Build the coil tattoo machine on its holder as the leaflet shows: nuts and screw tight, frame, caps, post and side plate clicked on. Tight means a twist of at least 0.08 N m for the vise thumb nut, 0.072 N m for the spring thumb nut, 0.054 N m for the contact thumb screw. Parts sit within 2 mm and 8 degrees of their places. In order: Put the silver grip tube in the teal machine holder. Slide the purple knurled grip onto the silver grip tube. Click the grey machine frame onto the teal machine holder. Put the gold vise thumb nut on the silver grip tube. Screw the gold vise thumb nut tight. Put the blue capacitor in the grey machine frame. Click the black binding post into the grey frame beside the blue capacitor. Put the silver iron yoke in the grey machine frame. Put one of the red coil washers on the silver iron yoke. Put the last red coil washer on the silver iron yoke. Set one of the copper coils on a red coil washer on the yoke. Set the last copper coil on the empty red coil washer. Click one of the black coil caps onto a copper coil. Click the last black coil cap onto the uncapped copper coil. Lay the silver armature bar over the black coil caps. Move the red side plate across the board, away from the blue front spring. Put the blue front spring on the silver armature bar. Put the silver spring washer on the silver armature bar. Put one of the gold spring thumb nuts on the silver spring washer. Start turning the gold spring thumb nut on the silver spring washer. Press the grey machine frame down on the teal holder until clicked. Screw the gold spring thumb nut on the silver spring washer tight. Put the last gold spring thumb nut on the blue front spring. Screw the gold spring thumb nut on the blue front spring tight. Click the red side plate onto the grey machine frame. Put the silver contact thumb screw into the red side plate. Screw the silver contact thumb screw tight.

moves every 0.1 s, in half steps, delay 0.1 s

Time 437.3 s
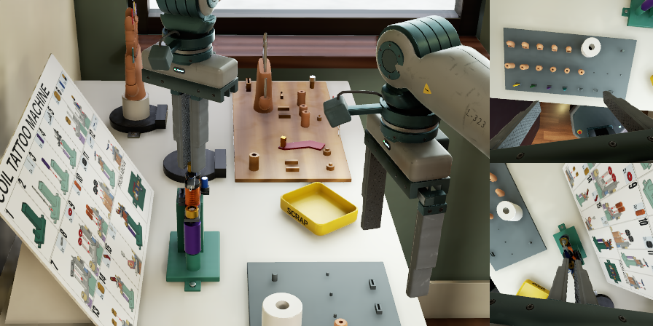C530 R483652508500600500414500551012e524584582 L547651451500600500475500597128e598597384

R504498502500500500505
hold
R503498504500494500500
R501498503500456500500
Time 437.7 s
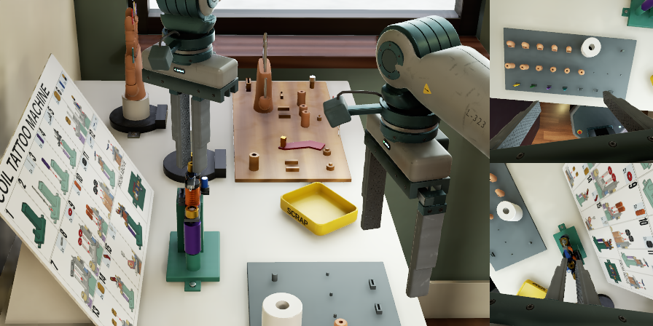C530 R483652508500600501414500551017e524584582 L547651451500600500475500597128e598597384

R501498503500412500500e501492498
R502498501500382500500
R502498501500370500500
R502498501498368499500
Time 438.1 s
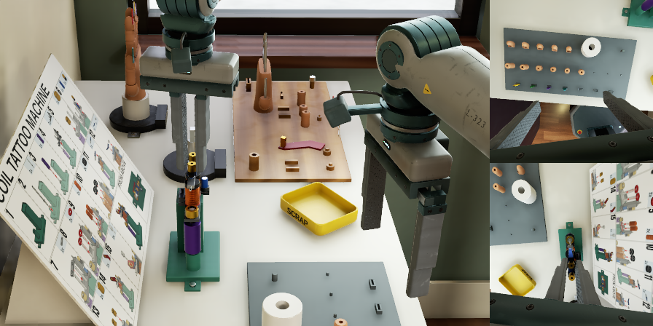C530 R483652508500600501401500511017e524583583 L547651451500600500475500597128e598597384

R504498502498376499500e500498496
R503498504500414500500
R503498504499456502500
hold
